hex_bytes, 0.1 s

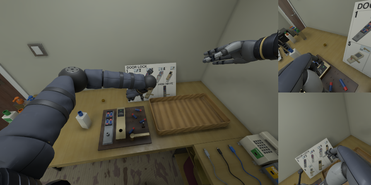R 260 174 398, -78 53 34, 50 19 85, 96, tips 15 -12 123, 21 106 124, 4 106 125, -13 107 122, -28 104 102. L -26 497 503, 11 97 21, 95 -4 -31, 58, tips 15 3 124, 15 -96 125, 6 -44 74, -10 -40 66, -22 -39 60. Camera 1472, 0 67 75, 100 0 0

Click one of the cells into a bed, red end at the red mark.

8008008008008008000008008008008008008008008008008008008008008008007FE81F9148267617CE89A8017EB7FF800800800800800800800800800800800800
